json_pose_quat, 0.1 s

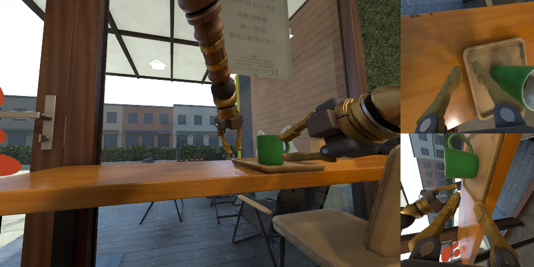R 525 42 68, 69 67 -29, -31 -10 -95, 30. L 630 210 62, 48 5 -88, 66 -68 32, 23. Camera 160 47 74, 84 54 8, 54 -84 -1
{"right": {"position": [0.525, 0.042, 0.068], "rotation": [0.564, -0.716, 0.365, -0.192], "gripper": 0.030}, "left": {"position": [0.630, 0.210, 0.062], "rotation": [0.079, 0.886, 0.392, 0.236], "gripper": 0.023}}

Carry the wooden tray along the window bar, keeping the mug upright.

{"right": {"position": [0.529, 0.050, 0.051]}, "left": {"position": [0.639, 0.212, 0.040]}}
